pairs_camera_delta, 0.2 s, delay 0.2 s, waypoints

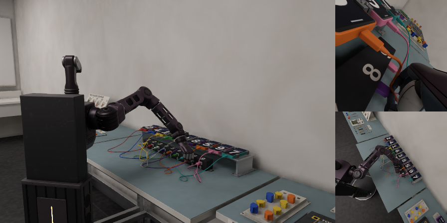R 114 282 1554, -1 99 17, 60 14 -79, 0, tips 12 33 90, 16 44 93, 6 37 53, -8 36 48, -19 35 43. Base. Camera 569, 1 -99 -17

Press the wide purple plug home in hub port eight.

position x=-2 y=+1 z=-3 rotation rx=+0.2 ry=-0.4 rz=-0.2 thumb thumb_x=+6 thumb_y=+21 thumb_z=-16 index index_x=+6 index_y=-22 index_z=-19 middle middle_x=+0 middle_y=+0 middle_z=+0 ring ring_x=+0 ring_y=+0 ring_z=+0 little little_x=+0 little_y=+0 little_z=+0 | base forward=+0 left=+0 turn_left=+0.0
